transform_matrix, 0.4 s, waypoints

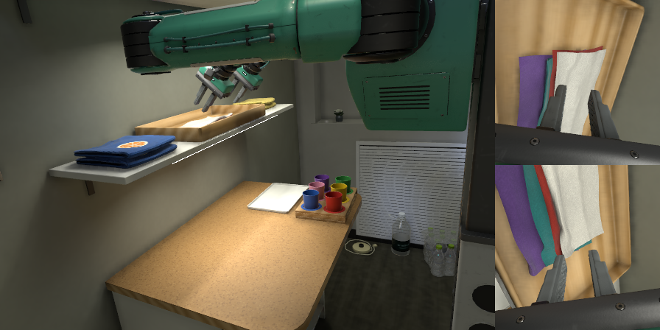R 672 -227 485, 67 4 -74, 74 3 67, 27. L 668 -36 485, 67 3 -74, 74 4 67, 27. Base. Camera -31 801 601, 52 -80 -30, -85 -52 -10
right matrix: -0.050 0.738 0.673 0.672 0.999 0.034 0.037 -0.227 0.004 0.674 -0.739 0.485; gripper: 0.027
left matrix: -0.049 0.738 0.673 0.668 0.999 0.039 0.031 -0.036 -0.003 0.673 -0.739 0.485; gripper: 0.027
base: 0.000 0.000 0.000

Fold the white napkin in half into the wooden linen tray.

right matrix: -0.049 0.777 0.628 0.654 0.999 0.038 0.032 -0.233 0.001 0.628 -0.778 0.488; gripper: 0.031
left matrix: -0.040 0.777 0.628 0.650 0.999 0.031 0.026 -0.026 0.001 0.629 -0.778 0.488; gripper: 0.035
